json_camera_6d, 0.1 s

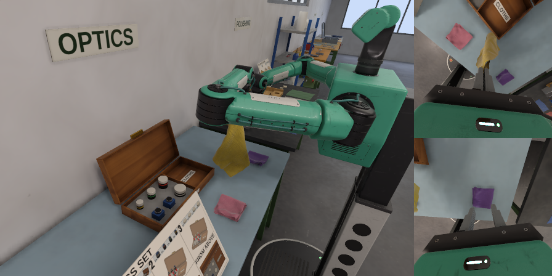R 260 -119 1414, -7 87 48, 22 -46 86, 38. L 133 -76 1114, -6 87 48, -13 -49 86, 2. Base. Camera 829, 6 -87 -48
{"right": {"position": [0.260, -0.119, 1.414], "rotation": [-0.974, -0.163, 0.158, 0.216, -0.459, 0.862], "gripper": 0.038}, "left": {"position": [0.133, -0.076, 1.114], "rotation": [-0.989, 0.013, -0.147, -0.134, -0.486, 0.863], "gripper": 0.002}, "base": [0.000, 0.000, 0.000]}

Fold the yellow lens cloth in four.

{"right": {"position": [0.259, -0.118, 1.414], "rotation": [-0.974, -0.164, 0.159, 0.218, -0.463, 0.859], "gripper": 0.038}, "left": {"position": [0.133, -0.075, 1.113], "rotation": [-0.990, 0.014, -0.143, -0.131, -0.484, 0.865], "gripper": 0.002}, "base": [0.000, 0.000, 0.000]}
